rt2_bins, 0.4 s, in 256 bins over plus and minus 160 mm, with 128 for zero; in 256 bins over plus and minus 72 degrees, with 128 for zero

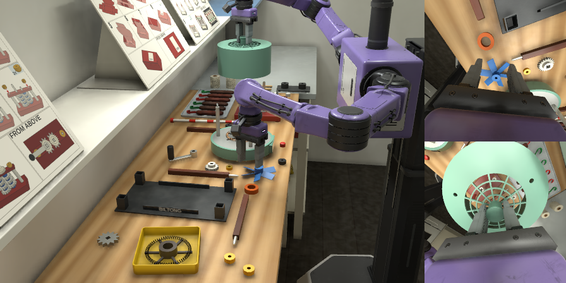R 470 -357 319, 0 0 -100, 79 -62 0, 35. L 453 235 82, 0 0 -100, 79 -61 0, 55. Base. Camera 467 1473 704, 7 -91 -41, -100 -6 -3

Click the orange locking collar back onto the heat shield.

0 128 128 128 128 128 128 187 126 155 108 128 128 128 106 128 128 128
